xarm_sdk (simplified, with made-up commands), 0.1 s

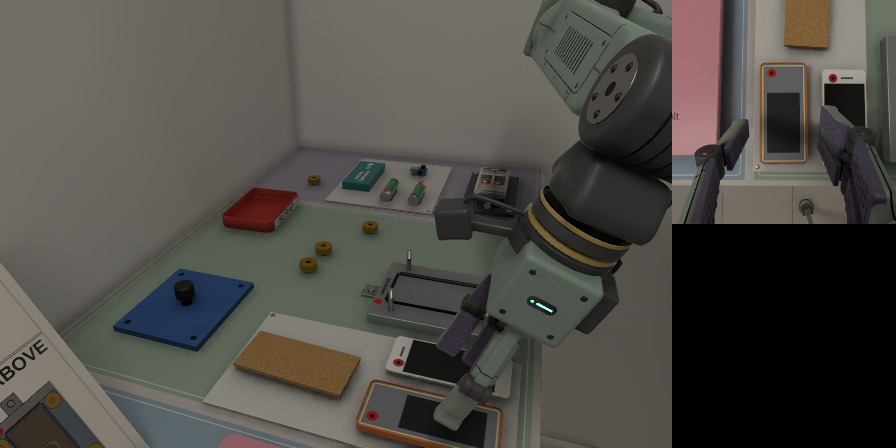R 672 202 894, 39 -7 -92, -17 -99 0, 65. Camera 709 533 1204, 17 -87 -46, -98 -18 -3
arm.set_servo_cartesian([672.0, 201.6, 894.3, 180.0, -23.2, -9.9])
arm.set_gripper_position(461)

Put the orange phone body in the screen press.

arm.set_servo_cartesian([674.7, 200.8, 891.3, 180.0, -20.7, -9.9])
